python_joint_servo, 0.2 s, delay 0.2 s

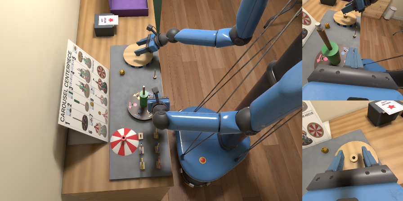R joints 25 -12 87 27 -23 148, 492 -362 84, 80 -18 -57, -22 -98 0, 56. L joints -11 1 81 57 -77 89, 423 -36 127, 0 -83 -56, -100 1 -1, 3. Torso joints 831. Base. Camera 515 499 1090, -6 -46 -88, -100 8 3
right.servo_j([0.429, -0.212, 1.516, 0.465, -0.394, 2.586])
right.gripper.move(0.056)
left.servo_j([-0.192, 0.010, 1.422, 0.992, -1.338, 1.552])
left.gripper.move(0.003)
torso.move(0.831)
base.move(0.000, 0.000, 0.000)

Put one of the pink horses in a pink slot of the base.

right.servo_j([0.427, -0.209, 1.507, 0.462, -0.389, 2.589])
left.servo_j([-0.192, 0.011, 1.419, 0.993, -1.337, 1.550])
left.gripper.move(0.000)
